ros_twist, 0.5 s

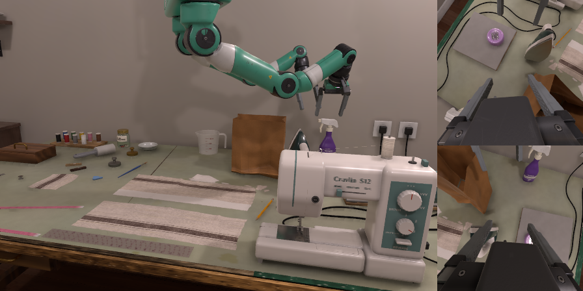R 512 -68 311, 10 44 -89, 97 -22 0, 80. L 514 94 311, 9 -44 -89, -98 -19 0, 80. Base. Camera -155 -1254 530, 19 95 -26, 98 -19 1

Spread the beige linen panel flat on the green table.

right_twist: {linear: {x: 0.000, y: 0.000, z: 0.000}, angular: {x: 0.00, y: 0.00, z: 0.00}}
right_gripper: {position: 0.080}
left_twist: {linear: {x: 0.000, y: 0.000, z: 0.000}, angular: {x: 0.00, y: 0.00, z: 0.00}}
left_gripper: {position: 0.080}
cmd_vel: {linear: {x: -0.190, y: -0.154}, angular: {z: 0.632}}
